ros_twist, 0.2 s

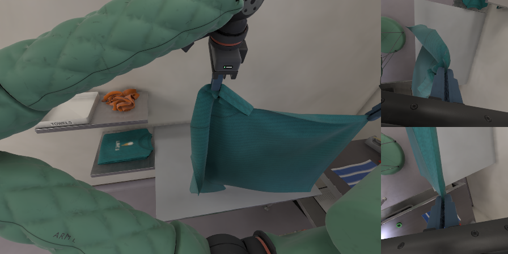R 387 -282 635, 32 -2 -95, 95 -6 32, 4. L 416 223 749, 33 -2 -95, 94 -5 33, 4. Base. Camera 22 332 966, 73 -9 -67, -11 -99 2

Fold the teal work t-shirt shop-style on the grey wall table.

right_twist: {linear: {x: -0.004, y: -0.060, z: 0.015}, angular: {x: -0.02, y: -0.02, z: 0.24}}
right_gripper: {position: 0.003}
left_twist: {linear: {x: -0.138, y: -0.058, z: 0.020}, angular: {x: 0.03, y: -0.04, z: 0.28}}
left_gripper: {position: 0.000}
cmd_vel: {linear: {x: 0.000, y: 0.000}, angular: {z: 0.00}}
